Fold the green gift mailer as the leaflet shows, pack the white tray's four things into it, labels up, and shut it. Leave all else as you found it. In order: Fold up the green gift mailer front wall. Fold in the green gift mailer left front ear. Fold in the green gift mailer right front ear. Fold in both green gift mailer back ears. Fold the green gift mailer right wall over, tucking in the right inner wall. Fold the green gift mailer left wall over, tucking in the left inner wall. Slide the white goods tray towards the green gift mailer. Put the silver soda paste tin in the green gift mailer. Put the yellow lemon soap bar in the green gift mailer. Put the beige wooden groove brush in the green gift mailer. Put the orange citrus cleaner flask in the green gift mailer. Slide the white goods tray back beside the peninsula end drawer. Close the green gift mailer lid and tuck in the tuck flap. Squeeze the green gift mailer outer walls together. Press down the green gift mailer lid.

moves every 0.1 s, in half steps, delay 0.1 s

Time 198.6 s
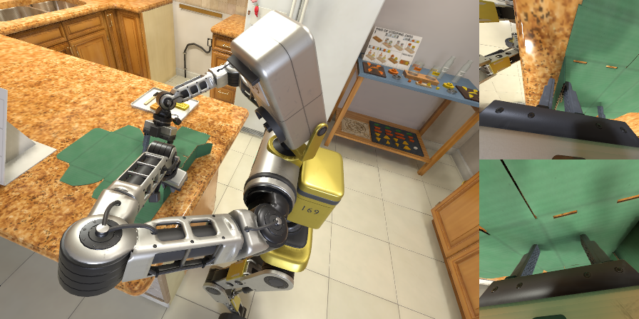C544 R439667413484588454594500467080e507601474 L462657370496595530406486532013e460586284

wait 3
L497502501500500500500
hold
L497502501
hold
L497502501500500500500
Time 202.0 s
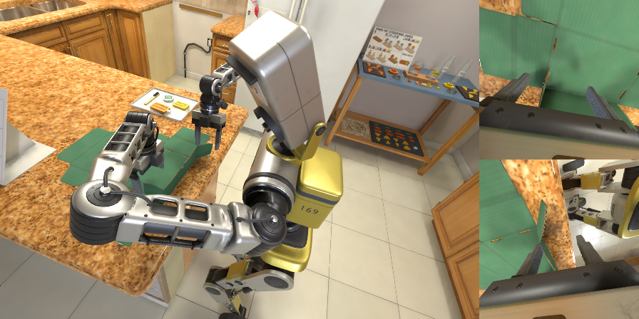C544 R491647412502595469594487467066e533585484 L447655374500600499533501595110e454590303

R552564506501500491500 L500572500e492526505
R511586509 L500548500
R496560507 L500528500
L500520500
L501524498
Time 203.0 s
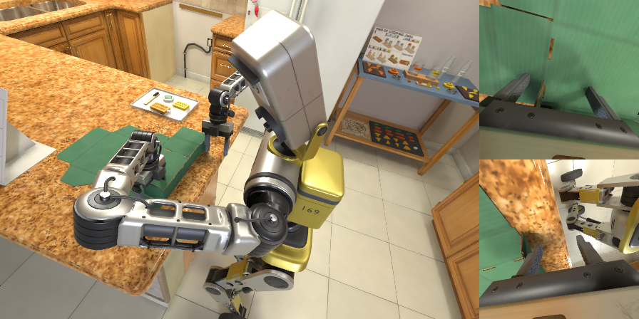C544 R496660421502596472594488467066e540593489 L447668374499600500533500594110e452596304

R436492513506500520500
R437492496508500521500
R440494475508500521500
R447496461507500519500
R459496452503500514500
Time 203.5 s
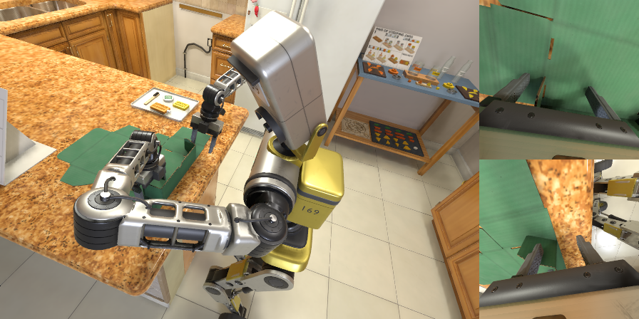C544 R481658420483596479594509467066e535589487 L447668374499600500533500594110e452597304

R473498448502500508500
R485502448
R490504454500500500460
R494504475498500499460e478488482
R495502492498500499460
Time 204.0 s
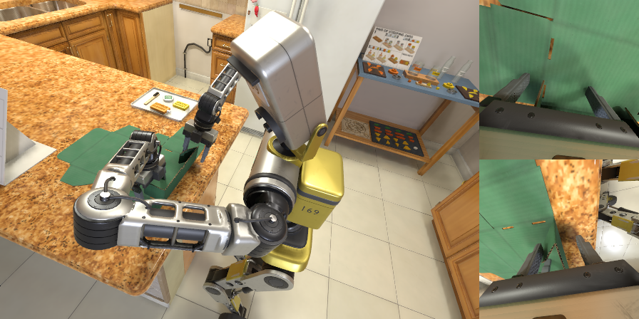C544 R476658407478596481593514467049e521584479 L447668374499600500533500594110e452597304

R499502502498498499478
hold
R496502502500500500500
R496502502
hold
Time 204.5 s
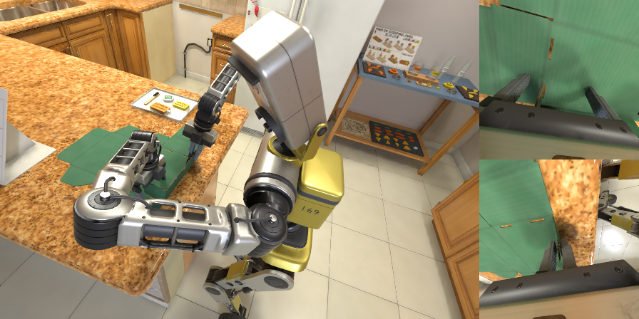C544 R476658407478596480593515467012e521583478 L447668374499600500533500594110e452596304

hold
hold
hold
R493502503
R492502505
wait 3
R495502501500500500540
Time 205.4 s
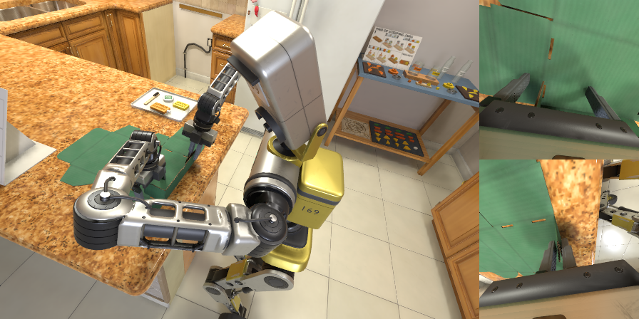C544 R476658407478596480593515467012e521583478 L447668374499600500533500594110e452596304

R495502501500500500540
R497502501498500499540
R497502501498500499516
hold
hold
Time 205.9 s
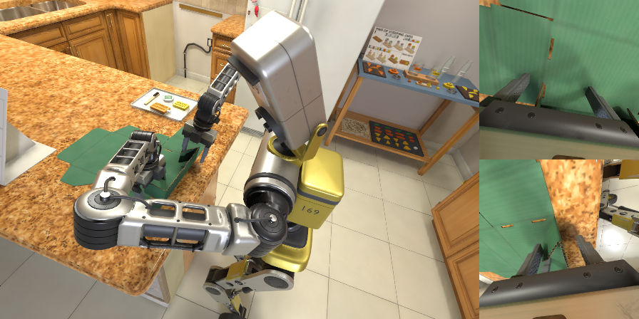C544 R475658407478595480593515467066e521583478 L447668374499600500533500594110e452596304

R498500511
R501494533
R506484551501500498500
R514470551500500496500
R517460538499500495500 L501530498
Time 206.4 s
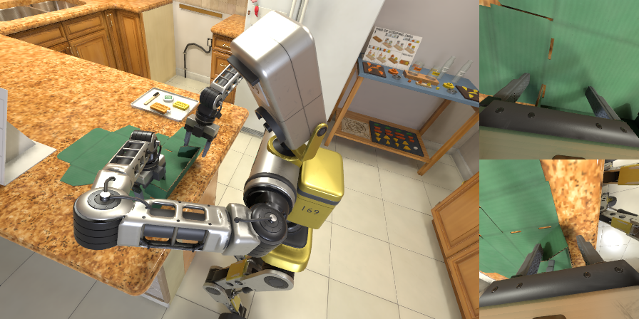C544 R477655415479596480593514467066e527585482 L447668374499600500533500594110e452596304

R513458522 L501512498
R491466518502484497493 L486494503
R455484528510450499500e479496492 L454478514
R427498540515424502500e454500484 L425466515500500500460
R416506545517416503500e443506479 L415468502503500499460
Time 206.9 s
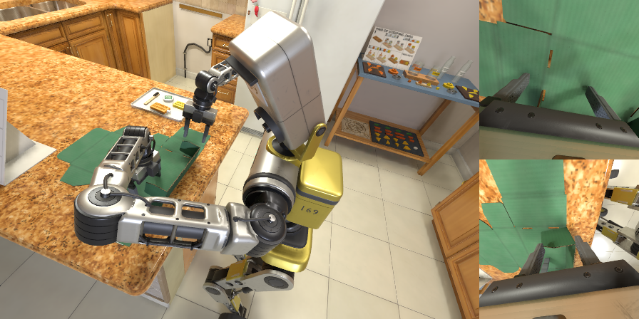C544 R473647422485597480599513491059e533585485 L440665376500600499533501594109e452596306

R418508546517414503500e439512477 L415478486504500498464
R418510546518412504500e437514473 L415486470505500499500
R418522546516414505500e438518471 L417490463505500499500
R421536541513418506500e441526471 L417490459505498499500
R424546540513420506500e443534470 L434492467505498499500
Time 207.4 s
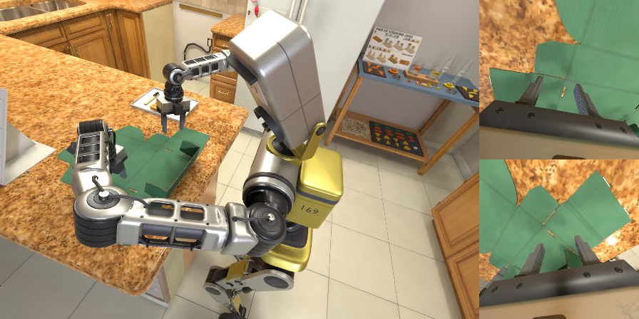C544 R451650435496599487575512565059e517588478 L418660369503600503533496594060e452597305

R425552539512422507500e447532468 L465496484
R442544530510436506500e458526472
R471524517507466504500e478518486 L502502501
Re495506497
hold
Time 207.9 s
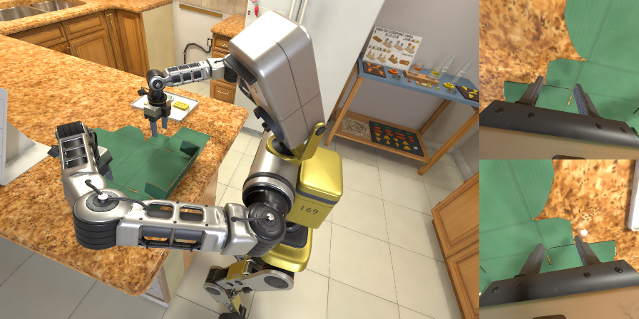C544 R437659442498600493533507594059e505596471 L411659366503600506533494594060e452599305

L500500500
hold
R500502500
R501500498 L500500500
R504500498 L500498500
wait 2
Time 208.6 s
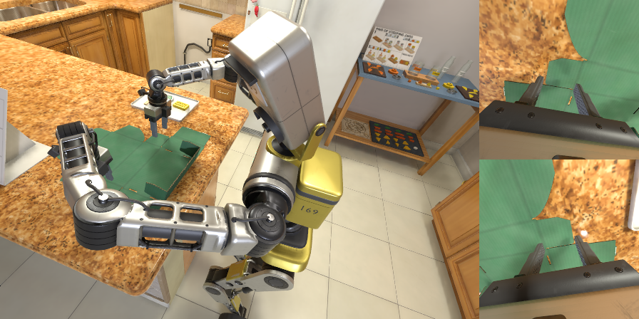C544 R438659442498600493533507594059e506595471 L411659366503600505532494594060e452599305

hold
R500524500 L500526500502502501500
R502546501 L502548501
R502548501 L502552501502502501500
R500536500 L500538500
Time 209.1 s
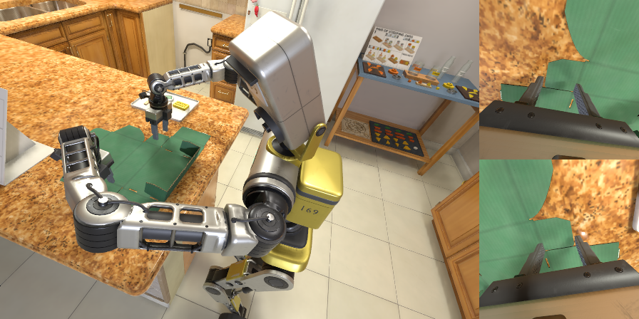C544 R438664442498600493533507594059e505598472 L411664366502600506533493594060e451601304

R500524500 L501524498
R501516498 L502516501
R498514492 L503516507
R495516485 L505516515
R494514482 L506516518
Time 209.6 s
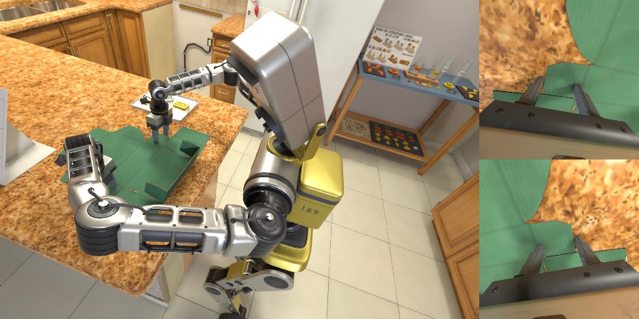C544 R438669442497600495533506594060e505600472 L411668366501600506534494594061e451603305

R494512482 L507512519
R496508484 L507510519
R496504484 L507504516
R496496484 L507498516
R496488484 L507490516
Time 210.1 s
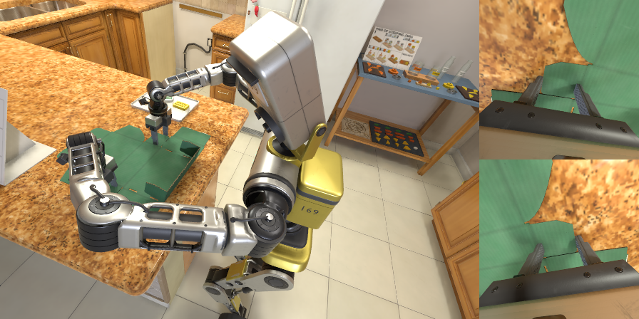C544 R438669441498600496533504594061e504600470 L412669367501600504533496594062e451603306

R494478482 L507480516
R494472480 L509472520
R491470476 L510468522
R492468471 L511468528
R490468466 L513470532
